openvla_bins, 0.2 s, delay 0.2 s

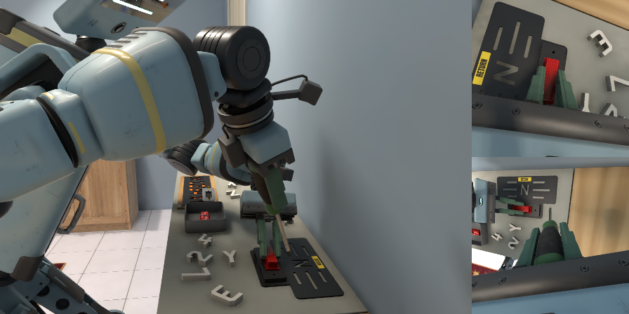R 52 52 551, 28 80 53, 40 40 -83, 29. L 68 186 754, 1 87 -50, -99 -6 -13, 17. Base. Camera 381, -1 -98 -22

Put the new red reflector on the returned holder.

128 128 128 128 128 128 0 127 130 129 124 130 119 32 128 128 128
